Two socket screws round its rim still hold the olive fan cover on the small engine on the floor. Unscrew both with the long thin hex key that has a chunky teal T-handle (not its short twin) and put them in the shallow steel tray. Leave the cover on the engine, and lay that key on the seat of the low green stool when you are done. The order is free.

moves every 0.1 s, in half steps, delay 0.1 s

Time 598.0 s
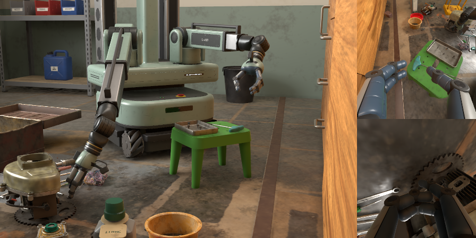C512 R408640593455585472491465407000t500518618i512512648m488483597e436577633 L564564672467568435411500546040t500529645i512472647m488472647e569522731

R500500489490504497500
R499502481480508493500
R499504475472510489500
R499506470467512487500
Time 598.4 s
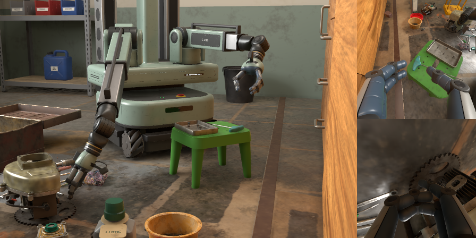C512 R408641590457584467486457411000t500518618i512512648m488483597e435579633 L564564672467568435411500546040t500529645i512472647m488472647e569522731

R500508466466514485500
R496510461466512485500
R490512457468510484500
R488512462473506485500
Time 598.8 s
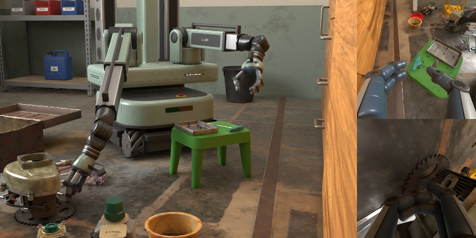C512 R408642584461580454476443421000t500518618i512512648m488483597e432582634 L564564672467568435411500546040t500529645i512472647m488472647e569522731

R489512470480504488500
R491508482
hold
hold
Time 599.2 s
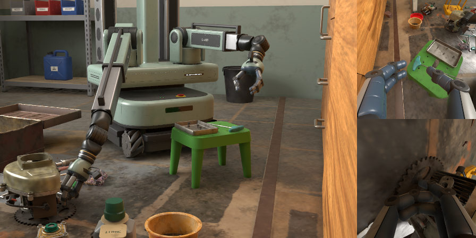C512 R406644580464578448471438427000t500518618i512512648m488483597e429585633 L564564672467568435411500546040t500529645i512472647m488472647e569522731

R500498500499500498500
hold
hold
hold
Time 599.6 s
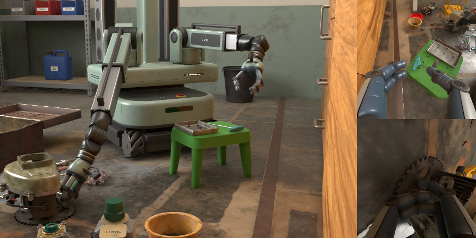C512 R406644580465578448471438427000t500518618i512512648m488483597e429585634 L564564672467568435411500546040t500529645i512472647m488472647e569522731

R500506500
R500512500
R501518502500504500500
R500518504499506498500
R499514509497510499500
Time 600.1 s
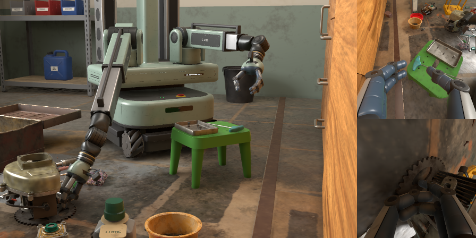C512 R406646580464578448471438427000t500518618i512512648m488483597e429586634 L564564672467568435411500546040t500529645i512472647m488472647e569522731

R494510513497510497500
R491506514500508500500
R486504518501504504500i500493498
R481502522506504510500i500488496
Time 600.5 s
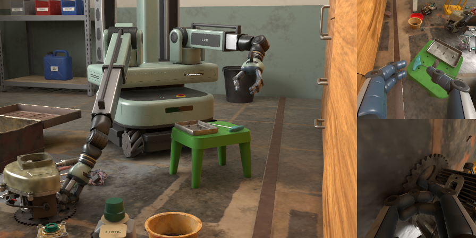C512 R406648581463577449466437430000t500518618i512513648m488483597e430588634 L564564672467568435411500546040t500529645i512472647m488472647e569522731

R479502529508506516500i500483493
R476504533512506519500i500480491
R475504535512506521500 L500500500
R474504533513506523500
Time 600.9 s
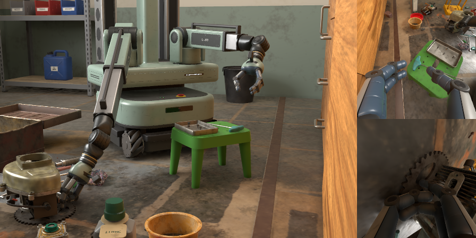C512 R404647584456576452471437428000t500518618i512512648m488483597e432589636 L564564672467568435411500546040t500529645i512472647m488472647e569522731

R474504533514504525500
R474502532516500526500
R473502530517496528500
R468502529518492530500
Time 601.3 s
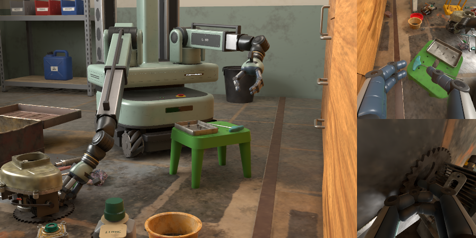C512 R402647588447573456477438425000t500518618i512510647m488483597e434590636 L564564672467568435411500546040t500529645i512472647m488472647e569522731

R468502527518488530500
R470504522516490526500
R474504516512492521500
R479504512
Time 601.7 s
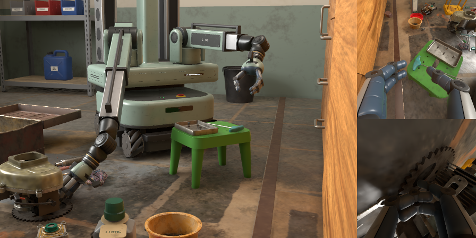C512 R398646591440568458492442419000t500518618i512509646m488483597e435592638 L565564672467568435411500546040t500529645i512472647m488472647e569522731

hold
hold
L500498500
hold
hold
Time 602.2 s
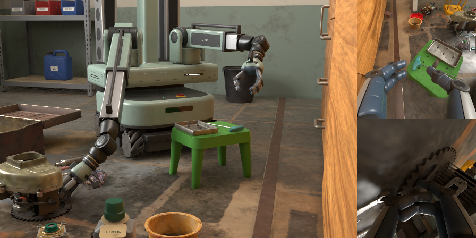C512 R397646591437565457497444417000t500518618i512509646m488483597e436593639 L565564672467568435411500546040t500529645i512472647m488472647e569522731

R484506504501504497500
R480506503502504493500
R470506505499504485500i500485494
R463508510498504477500
R456508515495504470500
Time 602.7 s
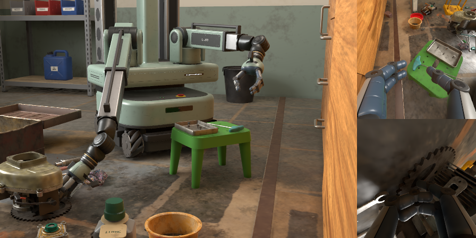C512 R396646591443569456493443418000t500518618i512507644m488483597e432591639 L565564672467568435411500546040t500529645i512472647m488472647e569522731

R453508518495502465500
R452508520495500464500
R452508520496500463500
R454508520498498462500
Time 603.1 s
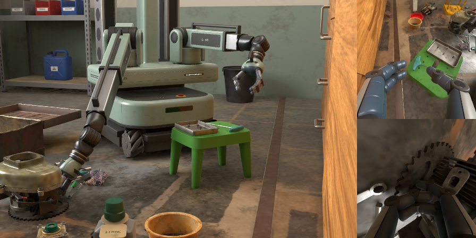C512 R392646593457577453483442420000t500518618i512507644m488483597e423587642 L565564672467568435411500546040t500529645i512472647m488472647e569522731

R452508520500496461500
R452508520500496461500
R456508519499494464500
R456508519501494470500
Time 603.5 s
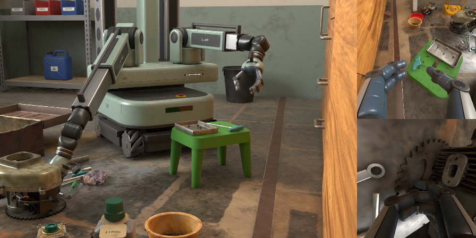C512 R387647595476584451473446420000t500518618i512505643m488483597e409584646 L565564672467568435411500546040t500529645i512472647m488472647e569522731

R458508518500492472500
R458508518501494476500
R460508518500492478500m500492498
R459508516500490483500
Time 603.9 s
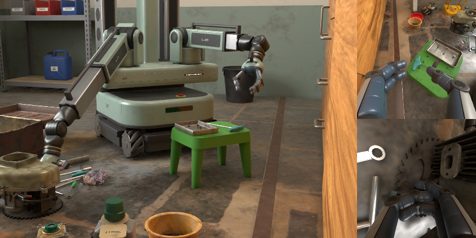C512 R383647597492586450468450419000t500518618i512505644m488483597e397583648 L565564672467568435411500546040t500529645i512472647m488472647e569522731

R458508514499488485500
R457508512499484492500m500494500
R457508510499482496500m500496500
R462508508499484498500m500496501
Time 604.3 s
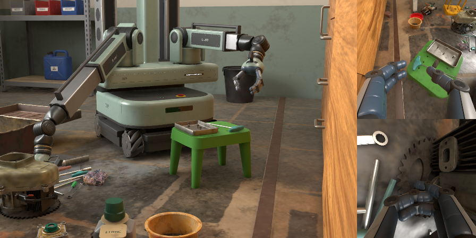C512 R378647599504586449472452417000t500517618i512503643m488482597e385583650 L565564672467568435411500546040t500529645i512472647m488472647e569522731

R470508505499488498500
R475508503500494500500m500496501
Rm500495501
Rm500492499
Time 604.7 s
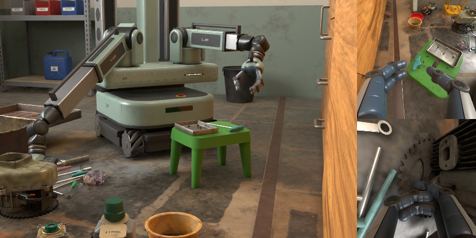C512 R376647600508586449477452416000t500517618i512503643m488482597e381583651 L565564672467568435411500546040t500529645i512472647m488472647e569522731

Rm500492498
Rm500492498
Rm500492498
R488506502
R491504505m500492498
R495498510m500492499
R502490516m500496500
R509480524m500497500
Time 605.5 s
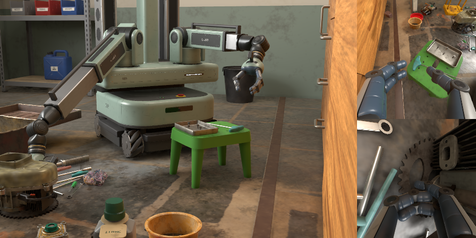C512 R376647600508586449477452416000t500517618i512504644m488481597e381583651 L565564672467568435411500546040t500529645i512472647m488472647e569522731

R514468527
R522458530500502500500 L500498500
R528450534499506498500
R539444541499510496500
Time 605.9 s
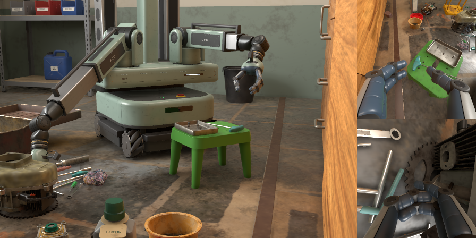C512 R378643604507586449476452416000t500517618i512503643m488482597e383579656 L564564672467568435411500546040t500529645i512472647m488472647e569522731

R552434546498514494500
R569428546498518490500 L500500500
R587420544499524487500
R602418536502528482500
